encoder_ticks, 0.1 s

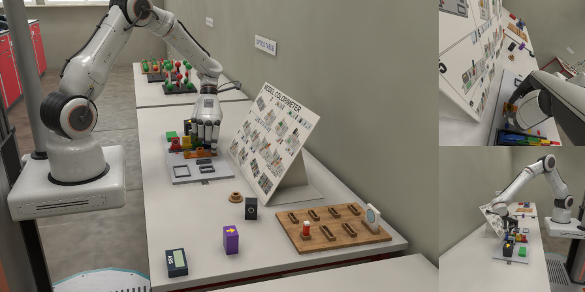R joints -37 36 94 -51 97 122, 507 213 42, -1 0 -100, -26 -96 0, 8, tips 21 48 176, 22 90 178, 9 63 98, -14 59 88, -31 58 80. Torso joints 471. Base. Camera 245 -1022 592, 21 89 -40, 97 -23 -1
1630,2463,3120,1464,3153,3435,8,21,48,176,22,90,178,9,63,98,-14,59,88,-31,58,80,471,0,0,2048

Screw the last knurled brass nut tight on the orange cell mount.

1630,2463,3120,1464,3153,3435,13,22,44,176,22,94,178,9,63,98,-14,59,87,-31,58,80,471,0,0,2048
